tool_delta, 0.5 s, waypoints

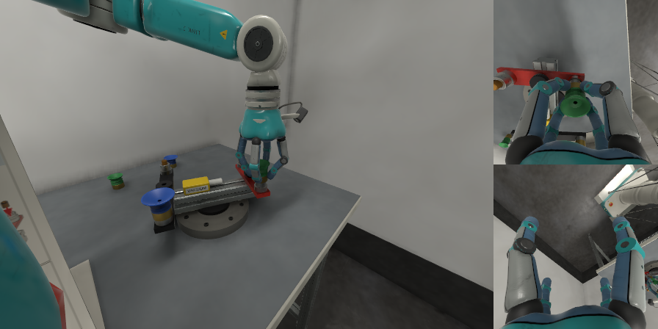R 507 -68 15, 0 100 0, -75 0 66, 126, tips 0 -73 123, 72 0 123, 0 72 123, -72 0 123. L 29 170 324, 2 100 0, 94 -2 -34, 26, tips 0 18 123, 20 0 123, 0 -22 124, -20 0 123. Base. Head 41 25. Camera 291, 0 43 90, 100 0 0

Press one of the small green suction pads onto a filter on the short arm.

R500500500i500500500r500500500 L501500506500500500485t500497499i499500499m501504499r503499499 B500500500
